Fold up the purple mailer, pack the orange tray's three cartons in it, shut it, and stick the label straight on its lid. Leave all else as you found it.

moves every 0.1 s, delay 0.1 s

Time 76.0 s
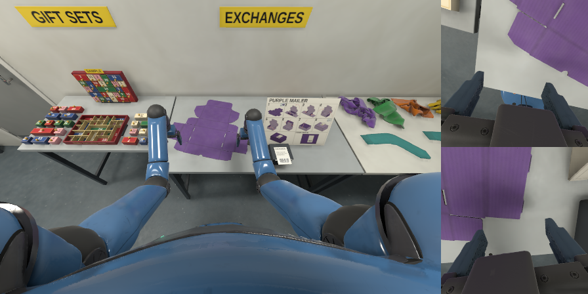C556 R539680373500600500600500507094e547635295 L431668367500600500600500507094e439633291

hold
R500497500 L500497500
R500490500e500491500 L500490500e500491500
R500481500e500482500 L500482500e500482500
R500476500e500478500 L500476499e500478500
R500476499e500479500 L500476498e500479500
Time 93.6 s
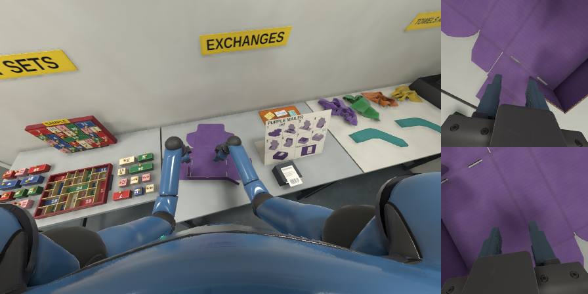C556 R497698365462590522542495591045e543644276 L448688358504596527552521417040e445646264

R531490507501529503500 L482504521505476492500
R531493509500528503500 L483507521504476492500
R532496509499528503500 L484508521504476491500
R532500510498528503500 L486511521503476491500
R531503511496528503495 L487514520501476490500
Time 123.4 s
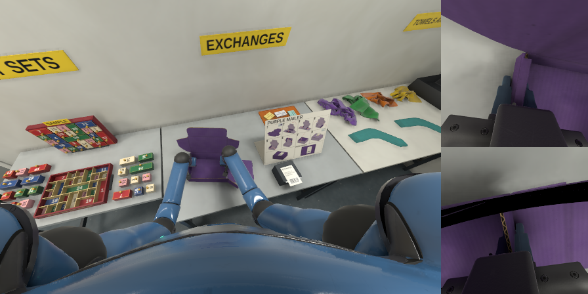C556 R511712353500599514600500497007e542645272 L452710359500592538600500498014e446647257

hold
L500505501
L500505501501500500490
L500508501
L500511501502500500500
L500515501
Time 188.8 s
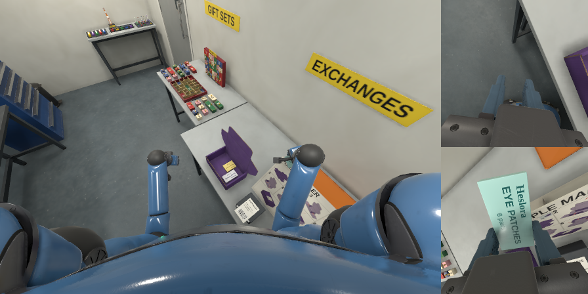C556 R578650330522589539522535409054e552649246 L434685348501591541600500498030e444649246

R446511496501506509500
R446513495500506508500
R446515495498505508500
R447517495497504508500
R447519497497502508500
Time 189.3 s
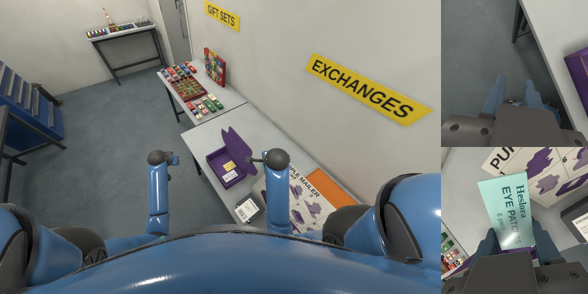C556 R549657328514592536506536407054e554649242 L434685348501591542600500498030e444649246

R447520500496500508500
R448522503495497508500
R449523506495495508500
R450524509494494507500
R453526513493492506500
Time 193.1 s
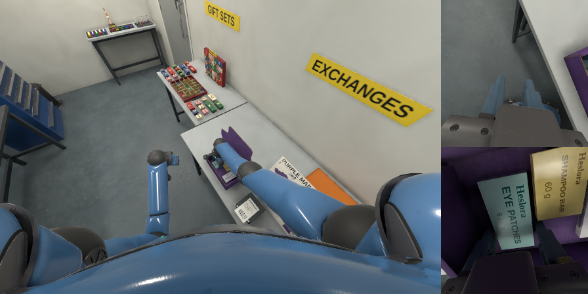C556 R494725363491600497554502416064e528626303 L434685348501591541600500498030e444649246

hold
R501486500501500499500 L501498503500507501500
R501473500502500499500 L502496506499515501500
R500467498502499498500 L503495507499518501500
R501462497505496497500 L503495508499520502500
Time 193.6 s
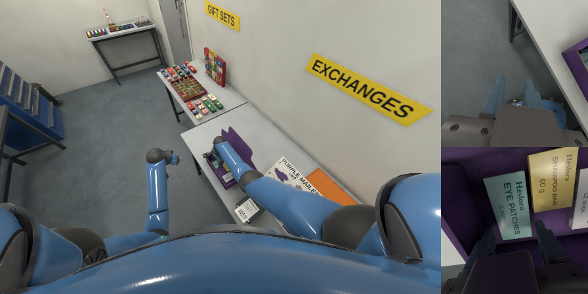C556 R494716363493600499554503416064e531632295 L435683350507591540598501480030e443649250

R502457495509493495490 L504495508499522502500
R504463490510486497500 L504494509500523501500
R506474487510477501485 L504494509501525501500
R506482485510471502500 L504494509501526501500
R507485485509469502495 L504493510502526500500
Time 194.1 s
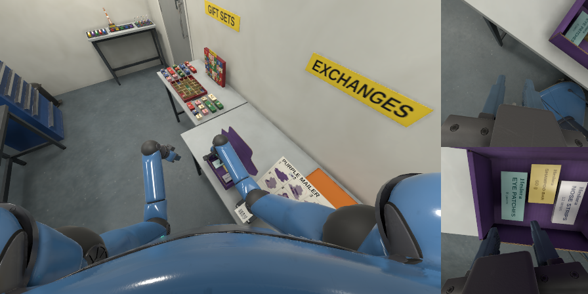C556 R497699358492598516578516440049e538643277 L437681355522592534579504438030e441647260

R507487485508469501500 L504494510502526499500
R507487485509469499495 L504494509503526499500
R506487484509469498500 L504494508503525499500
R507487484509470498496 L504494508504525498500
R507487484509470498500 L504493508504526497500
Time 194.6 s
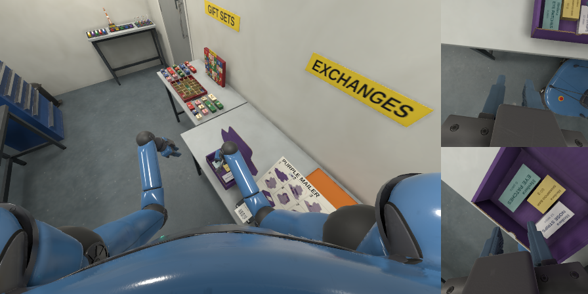C556 R501691349481595524598520497036e545647263 L440677360538589524540507409030e437643271

R507486484510470497500 L504493508504526496500
R507486484511470496500 L504493508505525496500
R507487485511471496500 L504494508505524495500
R505491489507479497500 L503495506504517496500
L501497502502507498500
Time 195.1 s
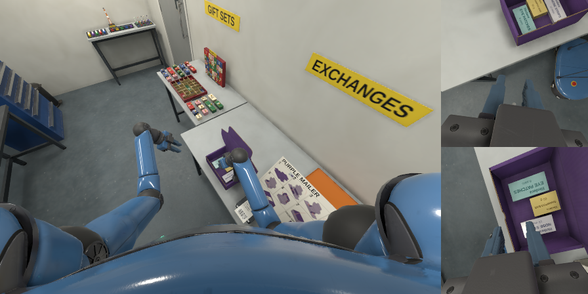C556 R504684341473592529586510549036e550649253 L442674364553584511498514401030e433638282

hold
R500500500500500500500
hold
hold
B500502497
B500508491
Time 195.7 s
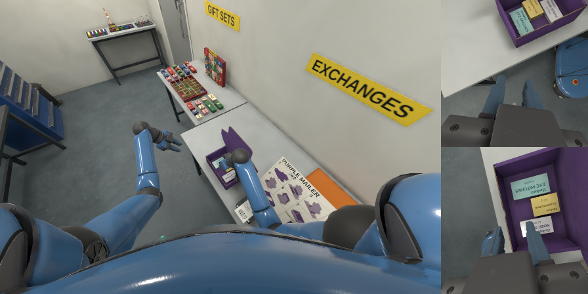C556 R504684341472592529586510550036e550649253 L441674364553584511497514401030e432638282

B501515483
B501522475
B501528467
B502534460
B502539453
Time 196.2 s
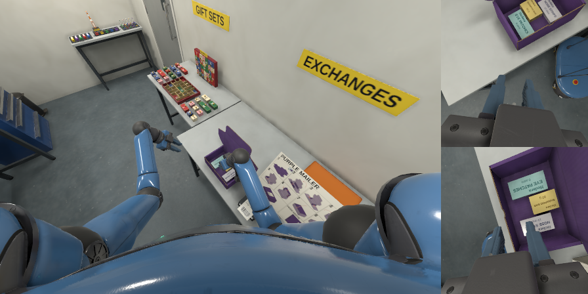C556 R504684341472592529586510550036e550649253 L441674364553584511497514401030e432638282

B503544447
B503548442
B504551438
B504554434
B505557431
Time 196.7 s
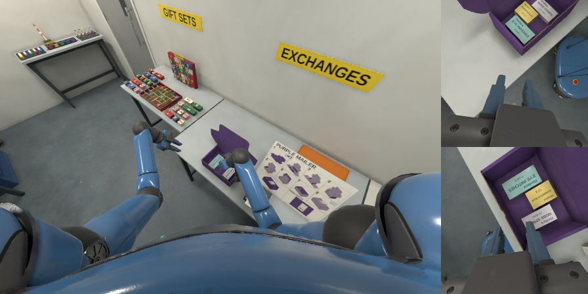C556 R504684341472592529586510550036e550649253 L441674364553584511497514401030e432638282

B505559429
B505559429
B505558429
B505558430
B505556432
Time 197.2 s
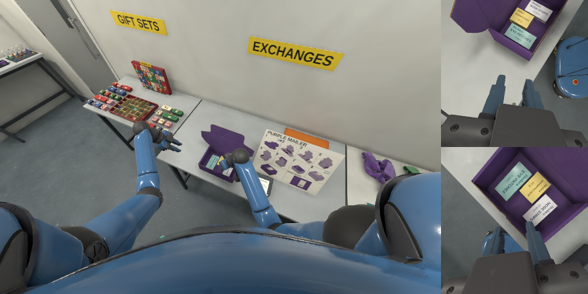C556 R504684341472592529586510550036e551649253 L442674364553584511497514401030e433638283

B504554435
B504551439
B503547443
B503542449
B502537455
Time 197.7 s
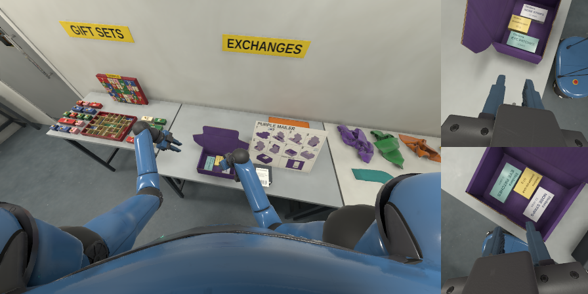C556 R505684341473592529586510550036e551649253 L442674364554584511497514401030e433638282

B502531462
B501525469
B501519476
B500513484
B500506493
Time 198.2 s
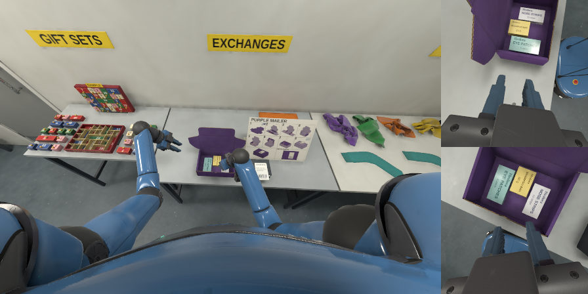C556 R505684341473592529586510550036e551649252 L442674364554584511497514401030e433638282

hold
hold
hold
L500500500
hold
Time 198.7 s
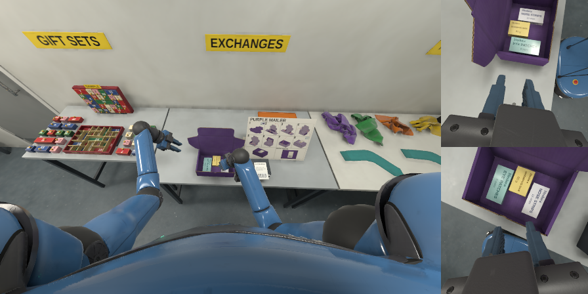C556 R504684341472592529586510550036e550649253 L441674364553584511497514401030e432638282

hold
hold
hold
hold
R520500511501492501497 L503499508
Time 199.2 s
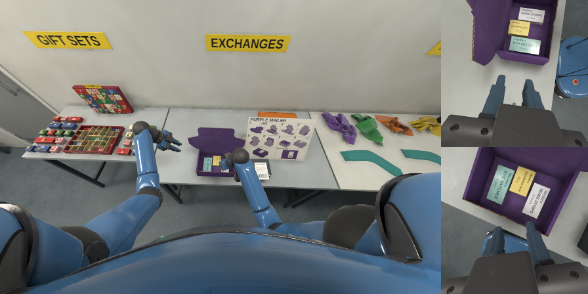C556 R504684341472592529586510550036e550649253 L441674364553584511497514401030e432638282

R540500521502483502500 L505500515
R547500526504480503500 L507500518
R546500526506480504500 L507500519
R546500526508480505497 L507500519500501500500
R545499525510480505500 L506499518
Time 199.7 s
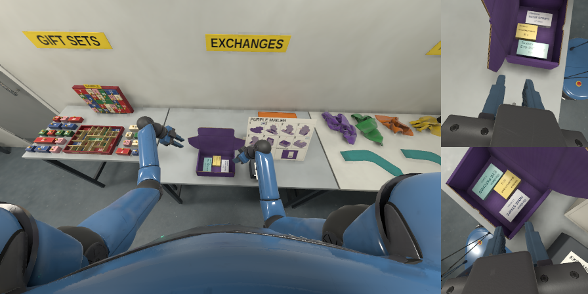C556 R528684354456587524562509578030e553648261 L445674373554584510496514401030e432633290

R543498526511479506500 L505499517
R539498528512477508500 L506499517
R526499532511476509500 L506500517
R513499535509476510500 L506500517
R503498532505479510500 L503500511
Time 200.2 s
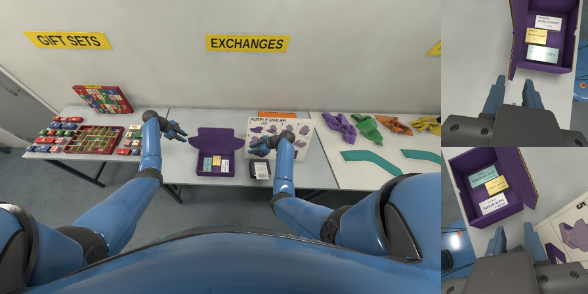C556 R545684371433573516522499598030e563640285 L448674383554584510496514401030e433626299

R497498525501484510500
R495498517499488508500
R497498507499494504500 L500499498
hold
hold
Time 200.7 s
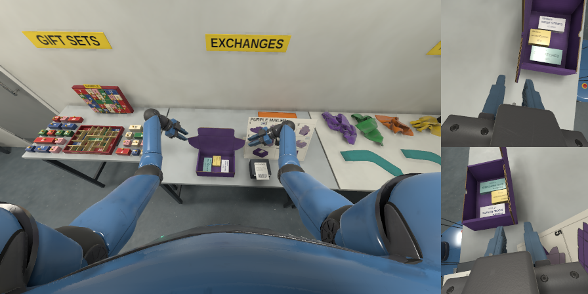C556 R544683379423564503504500600030e568629302 L448674384554584510496514401030e433626299

hold
hold
hold
hold
hold
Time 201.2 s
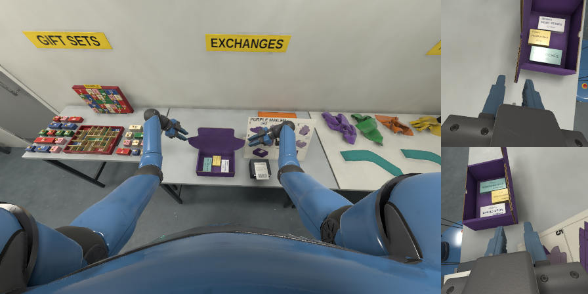C556 R544683379424564503504500600030e568629301 L448674384554584510496514401030e433626299

hold
R486506500500500500496 L508505499494501501497
R473513501499500500486 L516513498489501501500
R471516502 L520519498490500501500
R475516502 L520523498493500500500
R479515501 L517522499496500500489
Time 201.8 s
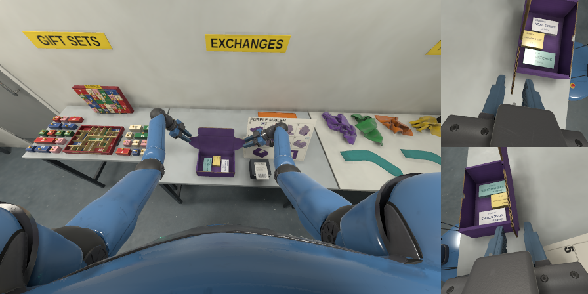C556 R534688380424564502504501600017e563629303 L455681383553585498495501400027e436620306

R484512500 L513518499
R492506499 L507510498
L502502499
hold
R500500500500500500484 L500500500500500500484
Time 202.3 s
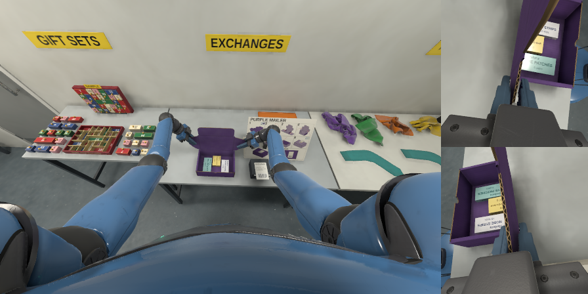C556 R528693380424564503504501600016e561629304 L460687383553585497495499400016e437619308

hold
hold
hold
hold
hold
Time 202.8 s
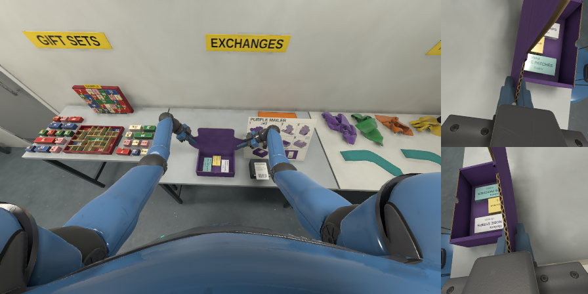C556 R528693380424564503504501600007e561629304 L460687383553585497495499400007e437619307

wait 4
R500498499
hold
R500499500
hold
hold
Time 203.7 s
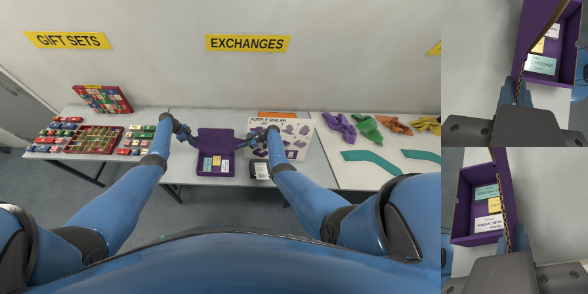C556 R528693380424565503504501600006e561629303 L460687383553585497495499400007e437619307

R500499497501510500500 L500500498501492500500
R499499495501520500500 L501500496501484500500
R498500491502524501500 L501500493501481500500
R497499491503524501500 L501500493502480500500
R496500492503523501500 L501500494502480500500
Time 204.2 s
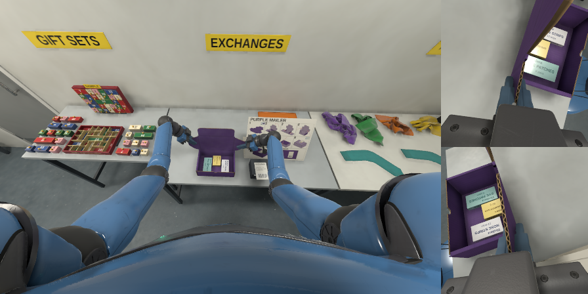C556 R528693378428564525532499595007e558642282 L460687381552585510518501402007e439631294

R496500494503523501500 L501501495501481500500
R496501494503524501500 L502501496502481499500
R496501494504524501500 L502501495502481499500
R496501494504523502500 L503500494502481499500
R495501494504523502500 L503501494502481499500
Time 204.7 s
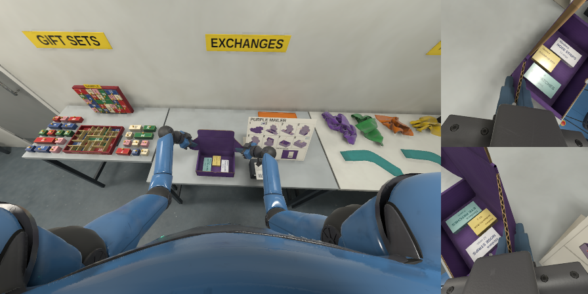C556 R526693374446561557570495571007e553648259 L461687378546583532552504415007e442641278

R495501494505523502500 L503501495502481499500
R495502494505521502500 L503501495502482499500
R495502496505519502500 L503501495502482498500
R496502497505517502500 L503501496502482498500
R496502497504514502500 L503501496502481498500
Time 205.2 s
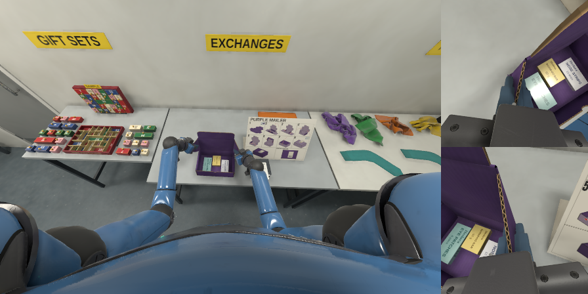C556 R524694371472555579593494537007e553649247 L462688376533579551579507439007e445646264

R496502497504512502500 L503502496502481498500
R497502498503512502500 L504502496502482497500
R497502498503511502500 L504501495503482497500
R497502498503511502500 L504501496503482497500
R497502498503511503500 L504501496503482496500
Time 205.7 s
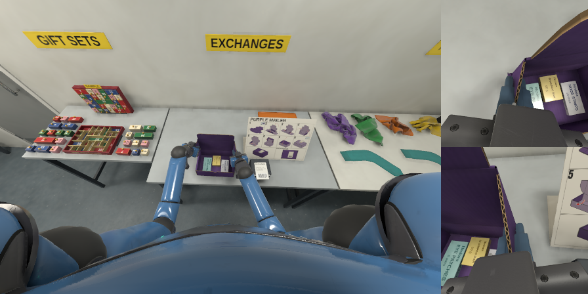C556 R522694370489548587599496514007e553649245 L464689373516574565595505471007e447648255

R496502499503513503500 L504502497504482496500
R496503499503514503500 L504502497505483496500
R496503498505514504500 L503503496506485496500
R497504497508512503500 L503504494509488496500
R499506495511506502500 L501506492514494498500
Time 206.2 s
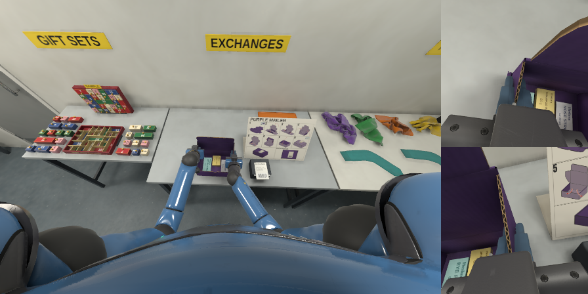C556 R520695369509540591599502489007e552649249 L466690371500567574600498502007e447649249

R501507494514501500500 L500508490517499500500
R501508494514499499500 L498510489518503501500
R501507495514498498500 L498510490518505502500
R502507496513496497500 L498509492515505503500
R502507497512494496500 L498507495511504503517
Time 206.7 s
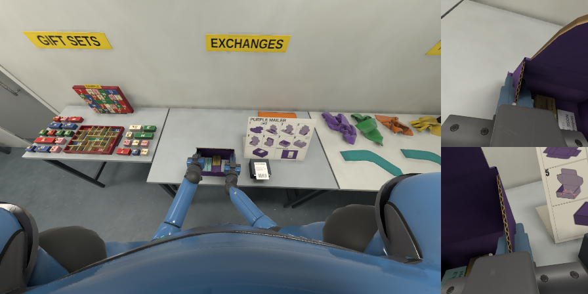C556 R520699366509512599599503490007e550649251 L466694366502541591600498499007e444649238

R500504498507496497500 L498505497506503502500
hold
R500501500500500500500
hold
hold
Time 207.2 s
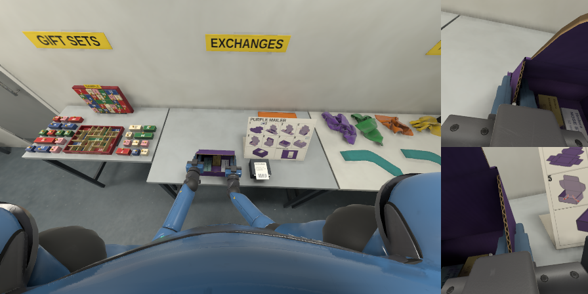C556 R520700365505503600600500495006e549649253 L465695365505534594600500495024e444649237

L500498497
L499492479
L497485460
L490478457500498505500
L481474464499496511508
